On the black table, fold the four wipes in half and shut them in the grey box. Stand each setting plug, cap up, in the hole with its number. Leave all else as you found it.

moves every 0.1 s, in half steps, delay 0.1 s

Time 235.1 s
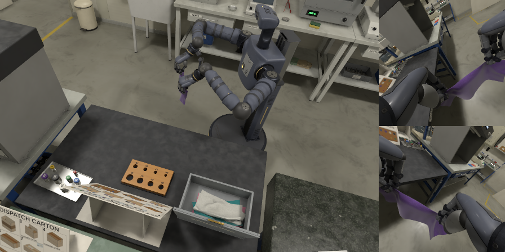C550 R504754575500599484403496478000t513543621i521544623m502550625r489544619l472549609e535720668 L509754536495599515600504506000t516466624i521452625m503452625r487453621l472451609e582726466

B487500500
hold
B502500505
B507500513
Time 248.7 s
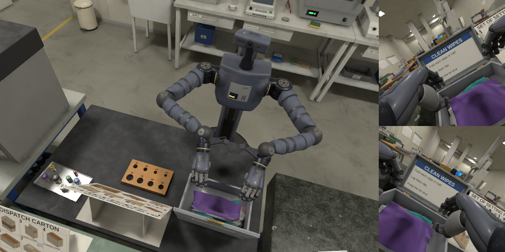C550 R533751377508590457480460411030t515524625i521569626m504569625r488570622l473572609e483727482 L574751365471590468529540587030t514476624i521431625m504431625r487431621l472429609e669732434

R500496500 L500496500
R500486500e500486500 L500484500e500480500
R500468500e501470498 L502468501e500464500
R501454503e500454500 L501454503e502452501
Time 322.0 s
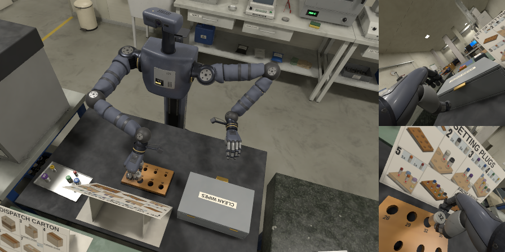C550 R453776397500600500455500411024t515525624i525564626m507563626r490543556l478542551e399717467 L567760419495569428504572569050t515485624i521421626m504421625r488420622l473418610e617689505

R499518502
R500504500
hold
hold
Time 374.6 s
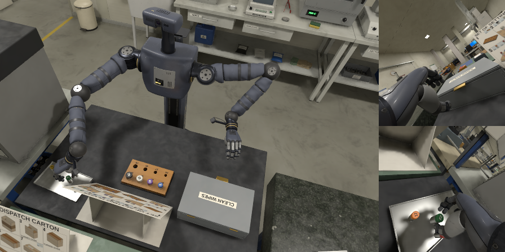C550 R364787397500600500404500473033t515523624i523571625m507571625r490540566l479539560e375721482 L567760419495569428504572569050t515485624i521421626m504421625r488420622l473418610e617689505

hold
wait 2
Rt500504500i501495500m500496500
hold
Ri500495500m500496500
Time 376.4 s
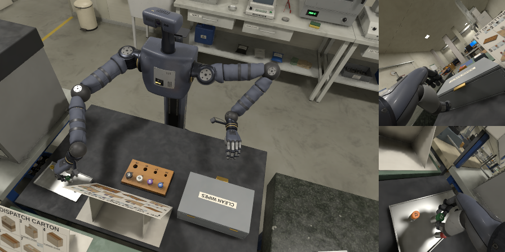C550 R364787397500600500404500473014t514531624i525560625m506560624r490540563l479539557e375722482 L567760419495569428504572569050t515485624i521421626m504421625r488420622l473418610e617689505

Rr500500497l501501498
Rt504525491i497486495r500500497l500500498
R500492500t504526490i497485494l500500498
R500480500r500501498l500500498
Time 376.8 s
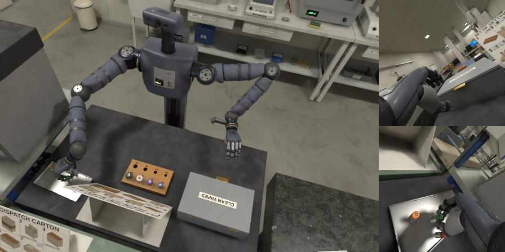C550 R364787397500600500404500473014t515531624i524560626m505560625r490540559l479541554e375722482 L567760419495569428504572569050t515485624i521421626m504421625r488420622l473418610e617689505

R501462503l500501498
R502446504
R505440507i497484494r499501499 L502500501
R510446515
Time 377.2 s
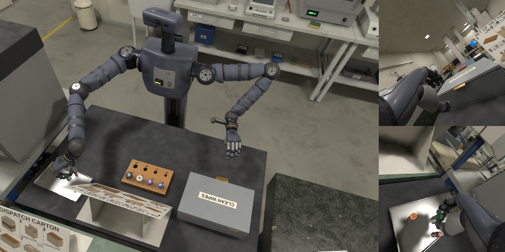C550 R364780397500600500404500473014t515531624i524560626m505559625r491541557l479541552e373718483 L567760419495569428504572569050t515485624i521421626m504421625r488420622l473418610e617689505

R522462527502496501500e478492522
R536478537502490501500r500501499e473496526
R552490546500482500500e468498535
R564494553501476498500e468500539
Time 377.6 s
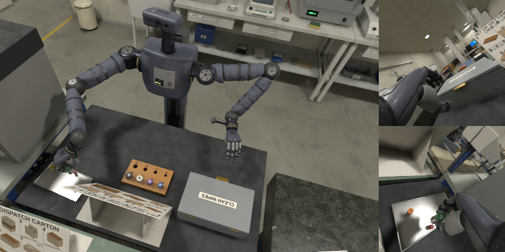C550 R369771402499600500405499470014t515531624i525560626m505559625r490542557l478541551e368715487 L567760419495569428504572569050t515485624i521421626m504421625r488420622l473418610e617690505

R573494554501472498500e475498532
R580498554500468500500e480498526
R581498547500466500500e487500518
R580500537501468498500e492496509
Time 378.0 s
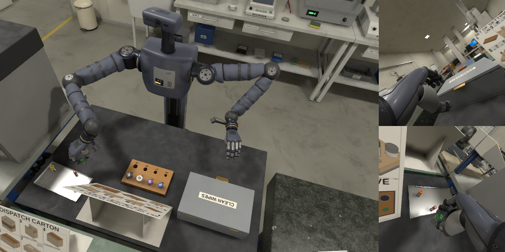C550 R384770414499600499413499451014t515531624i525560626m505559625r490542556l478541551e362715495 L567760419495569428504572569050t515485624i521421626m504421625r488420622l473418610e618689505

R577500527501472498500e502500497
R576498517501472498500
R578500509503472499500
R582502506502470501500
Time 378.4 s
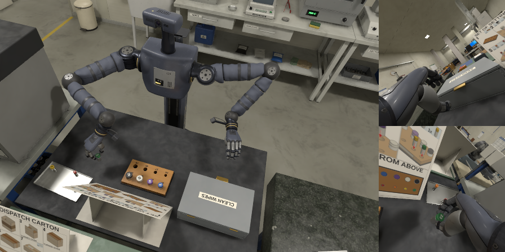C550 R401770420500600499427500432014t515531624i525560626m505559625r490542556l478541551e362715495 L567760419495569428504572569050t515485624i521421626m504421625r488420622l473418610e617689505

R584500503500470500500
R585500501501472498500
R583500500501474498500
R583502497500478500500
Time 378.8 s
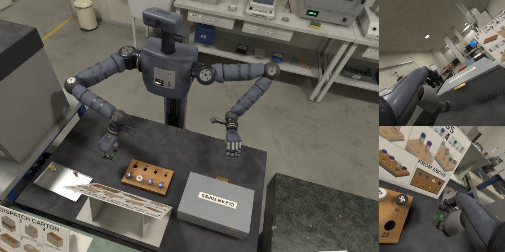C550 R420770421500600500443500418014t515531624i525560626m505559625r490542556l478541551e368715488 L567760419495569428504572569050t515485624i521421626m504421625r488420622l473418610e617689505

R580504494498484499500
R573504490498490499500
R562514490
R545528490
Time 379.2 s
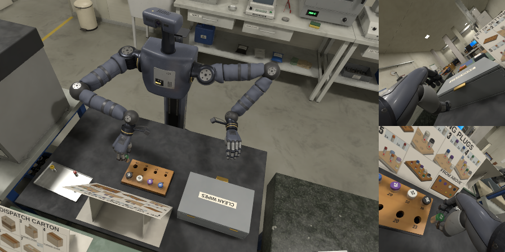C550 R437771420500600500455500411014t515531624i525560626m505559625r490542556l478541551e377716480 L567760419495569428504572569050t515485624i521421626m504421625r488420622l473418610e617689505

R527536493
R511536497
R502528501i496483493r500501499
hold
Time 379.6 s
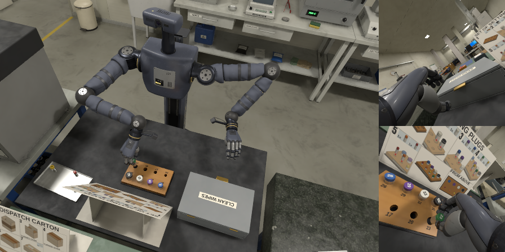C550 R444779418500600500455500411014t515531624i525560626m505559625r490542556l478541551e383721476 L567760419495569428504572569050t515485624i521421626m504421625r488420622l473418610e617689505

hold
hold
hold
hold
R500500500499500497500t503528489i497482493
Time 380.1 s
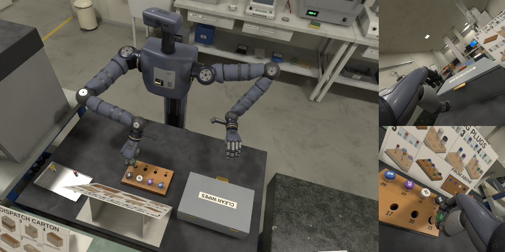C550 R444780418500600500455500411014t515531624i523560626m505559625r490543556l478541551e383721476 L567760419495569428504572569050t515485624i521421626m504421625r488420622l473418610e617689505

R501504498499500495500
R500506500i497482492m501488494
R500506500t504529488
R500506500
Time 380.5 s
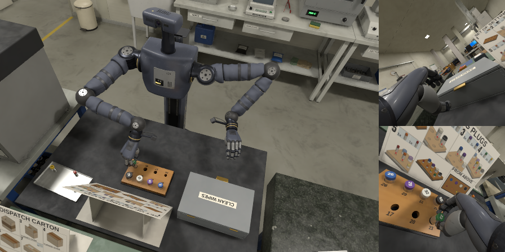C550 R445781418503600499455500411014t514531624i524559625m506560625r490543556l478541551e382722476 L567760419495569428504572569050t515485624i521421626m504421625r488420622l473418610e617689505

R500508500
R500506500
R499506502
R499508502
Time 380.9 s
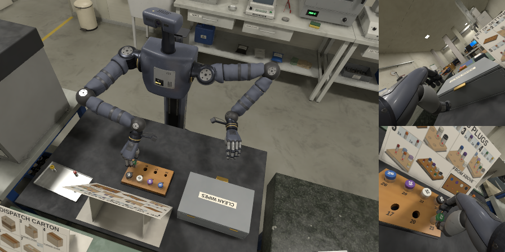C550 R445782418503600499455500411014t514531624i524559625m507560625r490543556l478541551e382723476 L567760420495569428504572569050t515485624i521421626m504421625r488420622l473418610e617689505

hold
R500508500
hold
hold
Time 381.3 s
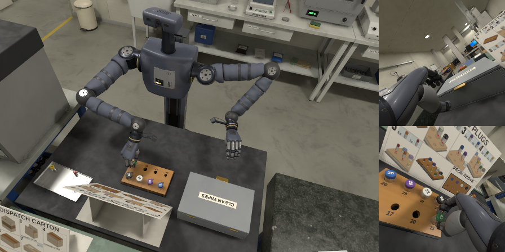C550 R445783418503600499455500411014t514531624i524559625m507560625r490543556l478541551e382723477 L567760419495569428504572569050t515485624i521421626m504421625r488420622l473418610e617690505

hold
R499508502
R499512502t506529488
R499514502
R501516503
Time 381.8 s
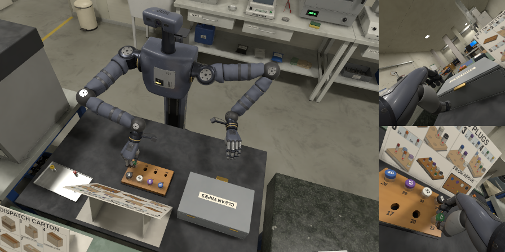C550 R445783418503600498455500411014t514531624i524559625m507560625r490543556l478541551e382723477 L567760420495569428504572569050t515485624i521421626m504421625r488420622l473418610e617690505

R501520503
R499522502
R499522502
R499524502
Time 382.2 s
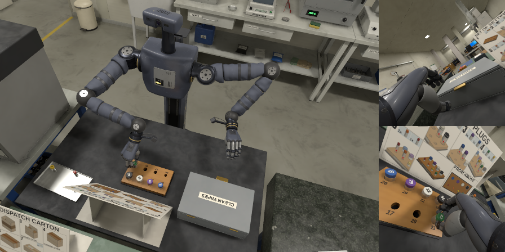C550 R445784418502600498455500411014t515531624i524559625m507560625r490543556l478541551e383724477 L567760420495569428504572569050t515485624i521421626m504421625r488420622l473418610e617690505

R499524502
R501524503
R501524503
R499526502
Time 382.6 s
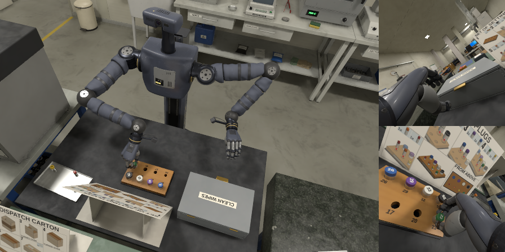C550 R445786418502600498455499411014t515531624i524559625m507560625r490543556l478541551e383725477 L567760420495569428504572569050t515485624i521421626m504421625r488420622l473418610e617690505

R499526502
R499524502
Rt504529488i497485494m498487494
R499524502
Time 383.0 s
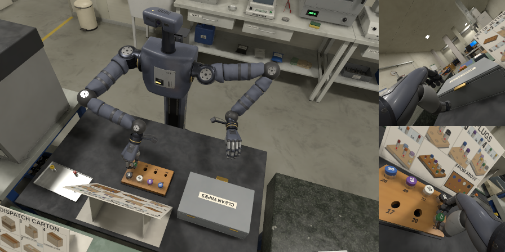C550 R445787418503600498455499411014t514530624i524559625m507560624r490543556l478541551e383725477 L567760420495569428504572569050t515485624i521421626m504421625r488420622l473418610e617689505

hold
hold
R496516502
R496508502
R497500501
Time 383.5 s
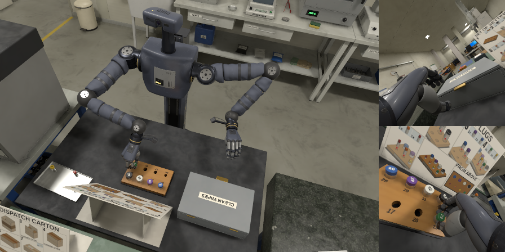C550 R445787418503600498455500411013t514531623i525559625m505559624r490543556l478541551e383725477 L567760420495569428504572569050t515485624i521421626m504421625r488420622l473418610e617690505

R497496501 L497500498
R497494501
R497494501
R497494501
